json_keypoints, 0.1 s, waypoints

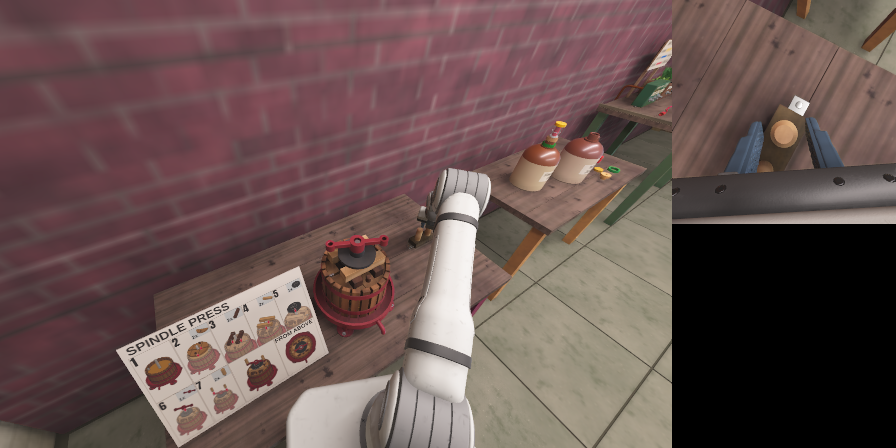R 720 -375 72, 35 -25 -90, -57 -82 0, 43. Base. Camera 6 137 833, 72 -11 -69, -15 -99 0
{"arm": {"points": [678.3, -345.1, 180.7, 738.2, -348.8, 72.2, 702.2, -400.3, 72.3]}, "base": [0.0, 0.0, 0.000]}

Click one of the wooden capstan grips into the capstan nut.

{"arm": {"points": [681.5, -347.8, 168.3, 740.8, -350.7, 59.3, 704.4, -402.0, 59.0]}}
